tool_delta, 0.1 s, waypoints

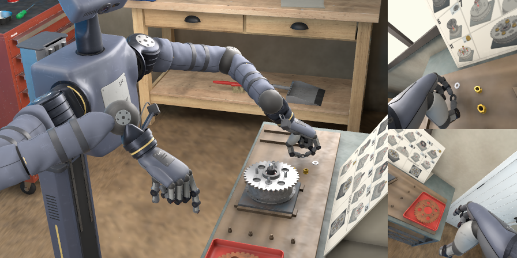R -66 724 1004, 0 100 0, 91 0 -42, 56, tips 15 -1 125, 15 95 126, 6 44 74, -10 40 65, -22 39 59. L 305 937 1518, 0 100 0, -99 0 -13, 6, tips 18 -31 107, 18 -60 108, 7 -44 64, -10 -41 57, -22 -41 51. Base. Camera 1826, -2 48 88, 100 4 0

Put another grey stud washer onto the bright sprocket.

R501501501500500500501i500500500m500500499r500500500l501499499 L530536445501500479494t500494497i501507497m500499499r499497498l500500500 B500500500
